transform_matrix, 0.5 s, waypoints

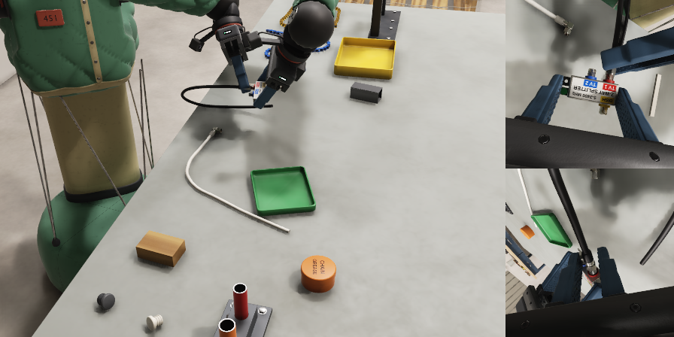R 614 350 97, 73 3 -68, -65 31 -69, 20. L 655 377 98, -44 -34 -83, -86 42 28, 62. Camera 1733 27 700, -78 23 -58, 31 95 -3
right matrix: -0.194 -0.652 0.733 0.614 -0.949 0.313 0.027 0.350 -0.247 -0.691 -0.679 0.097; gripper: 0.020
left matrix: -0.253 -0.863 -0.437 0.655 -0.839 0.420 -0.344 0.377 0.481 0.279 -0.831 0.098; gripper: 0.062

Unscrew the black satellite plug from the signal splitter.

right matrix: -0.376 -0.897 0.232 0.614 -0.863 0.430 0.265 0.347 -0.337 -0.101 -0.936 0.097
left matrix: -0.254 -0.863 -0.437 0.656 -0.839 0.421 -0.344 0.377 0.481 0.279 -0.831 0.099; gripper: 0.053
